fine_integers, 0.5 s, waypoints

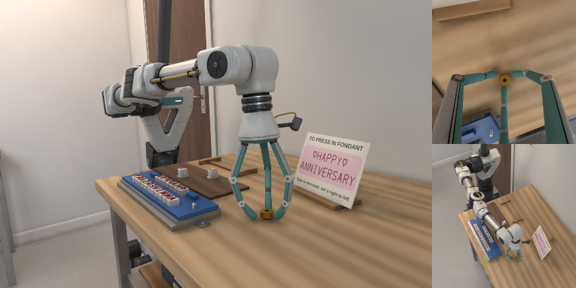R 863 -118 16, 10 1 -99, 64 -76 6, 42, tips 0 -27 199, 24 13 200, -24 14 199. Camera 1302 -502 268, -84 52 -19, 53 85 -4
86295,-11801,1560,29210,10709,1515,4171,0,-2733,19944,2364,1315,19975,-2369,1372,19935

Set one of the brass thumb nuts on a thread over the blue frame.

86287,-11810,1550,29215,10713,1515,2449,0,-1827,19745,1214,759,19678,-1395,815,19736
